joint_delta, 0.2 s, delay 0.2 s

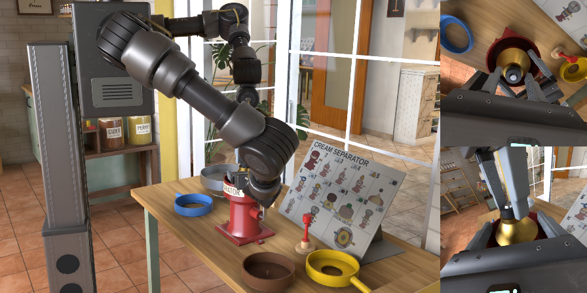R joints 54 29 -116 88 22 23 54, 434 19 213, 6 99 -13, 100 -6 0, 96. L joints 99 -4 -127 102 -51 2 -134, 436 22 252, 0 0 -100, 52 -85 0, 50. Torso joints 916. Base. Camera 28 -1229 678, 24 93 -28, 97 -25 0

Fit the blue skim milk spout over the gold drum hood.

R546580475539455551488500 L540513529529483527530500 B500500500
